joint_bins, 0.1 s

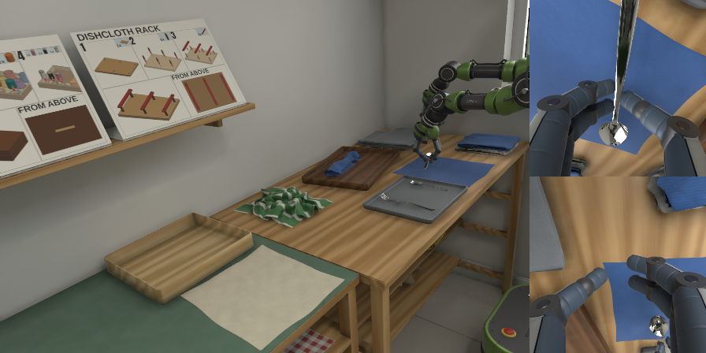R joints -6 11 81 -5 -53 -173, 594 -178 129, -2 -1 -100, -100 0 2, 20, tips 0 -19 146, 12 18 146, -12 18 146. L joints -22 1 81 -21 -49 -129, 503 60 64, 0 -18 -98, 96 28 -5, 4, tips 0 11 145, 12 -10 146, -12 -10 147. Torso joints 804. Base. Camera -188 1542 635, 70 -63 -35, -70 -71 -12

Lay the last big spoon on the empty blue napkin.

128 128 128 128 128 128 41 128 128 128 128 128 128 128 128 128 125 133 118 135 136 116 0 128 128 128 128 128 128 128 128 128 128 128 128 128
